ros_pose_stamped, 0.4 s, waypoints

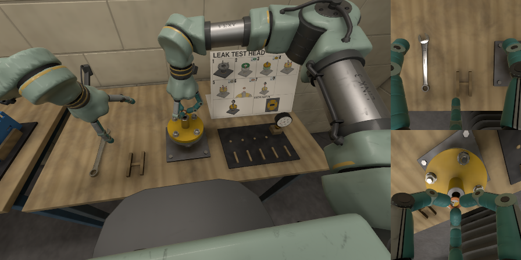R 479 -26 1004, 0 0 -100, -87 -50 0, 16, tips 0 -17 132, 13 7 133, -14 7 133. L 478 216 1030, 48 0 -88, 43 -87 23, 142, tips 0 82 147, 71 -41 147, -71 -41 147. Base. Head -8 52. Camera 101 -10 1386, 61 -9 -79, -14 -99 0
right_pose: {position: {x: 0.4794, y: -0.0260, z: 1.0041}, orientation: {x: -0.865, y: 0.502, z: 0.001, w: 0.000}}
right_gripper: {position: 0.0157}
right_thumb: {thumb_x: 0.0000, thumb_y: -0.0172, thumb_z: 0.1322}
right_index: {index_x: 0.0129, index_y: 0.0073, index_z: 0.1325}
right_middle: {middle_x: -0.0136, middle_y: 0.0074, middle_z: 0.1326}
left_pose: {position: {x: 0.4781, y: 0.2155, z: 1.0297}, orientation: {x: 0.938, y: 0.246, z: 0.237, w: 0.063}}
left_gripper: {position: 0.1421}
left_thumb: {thumb_x: 0.0000, thumb_y: 0.0818, thumb_z: 0.1468}
left_index: {index_x: 0.0706, index_y: -0.0410, index_z: 0.1466}
left_middle: {middle_x: -0.0711, middle_y: -0.0409, middle_z: 0.1467}
base: {forward: 0.0000, left: 0.0000, turn_left: 0.000}
head: {pan: -0.142, tilt: 0.900}

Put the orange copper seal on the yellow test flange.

right_pose: {position: {x: 0.4784, y: -0.0260, z: 1.0003}, orientation: {x: -0.865, y: 0.502, z: 0.001, w: 0.000}}
right_gripper: {position: 0.0004}
right_thumb: {thumb_x: 0.0000, thumb_y: -0.0142, thumb_z: 0.1308}
right_index: {index_x: 0.0082, index_y: 0.0047, index_z: 0.1291}
right_middle: {middle_x: -0.0086, middle_y: 0.0034, middle_z: 0.1296}
left_pose: {position: {x: 0.4780, y: 0.2156, z: 1.0297}, orientation: {x: 0.938, y: 0.246, z: 0.238, w: 0.062}}
left_gripper: {position: 0.1417}
left_thumb: {thumb_x: 0.0000, thumb_y: 0.0816, thumb_z: 0.1473}
left_index: {index_x: 0.0705, index_y: -0.0409, index_z: 0.1466}
left_middle: {middle_x: -0.0704, middle_y: -0.0412, middle_z: 0.1464}
